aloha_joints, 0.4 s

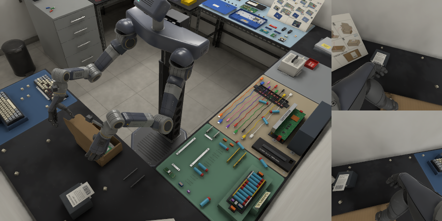R joints 17 58 -32 74 36 -89 66, 643 -105 1022, 0 64 -77, 83 -43 -36, 85, tips 15 -3 124, 21 97 125, 4 97 125, -13 98 122, -28 98 106. L joints 17 56 -27 74 34 -90 62, 642 125 1019, 0 -64 -77, -83 -43 36, 85, tips 15 3 125, 22 -97 126, 4 -97 126, -13 -97 122, -28 -98 106. Torso joints 590. Base. Camera 937 832 2075, -51 -42 -75, -67 75 3
[0.296, 0.986, -0.475, 1.288, 0.593, -1.576, 1.083, 0.89, 0.015, 0.003, 0.125, 0.022, -0.097, 0.126, 0.004, -0.097, 0.126, -0.013, -0.097, 0.122, -0.028, -0.098, 0.106, 0.295, 1.015, -0.555, 1.285, 0.626, -1.553, 1.156, 0.88, 0.015, -0.003, 0.124, 0.021, 0.097, 0.125, 0.004, 0.097, 0.125, -0.013, 0.098, 0.122, -0.028, 0.098, 0.106, 0.590, 0.000, 0.000, 0.000]

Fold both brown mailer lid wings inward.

[0.260, 0.941, -0.490, 1.268, 0.531, -1.557, 1.172, 0.86, 0.015, -0.001, 0.126, 0.021, -0.095, 0.127, 0.004, -0.096, 0.126, -0.013, -0.097, 0.122, -0.028, -0.097, 0.106, 0.289, 0.960, -0.564, 1.273, 0.575, -1.542, 1.219, 0.88, 0.015, -0.003, 0.124, 0.021, 0.097, 0.125, 0.004, 0.097, 0.125, -0.013, 0.097, 0.122, -0.028, 0.098, 0.106, 0.590, 0.000, 0.000, 0.000]
